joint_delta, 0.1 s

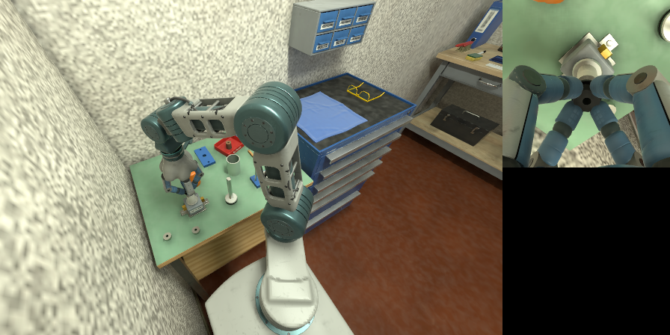R joints 29 -67 7 109 0 64 -149, 475 130 972, 0 0 -100, -99 -12 0, 18, tips 0 -18 156, 19 0 157, 0 19 157, -18 0 156. Torso joints 562. Base. Camera 10 127 1533, 59 -31 -74, -46 -89 0

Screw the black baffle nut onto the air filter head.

R500498502506500492502485t500520489i467500478m500466477r532500479 B500500500
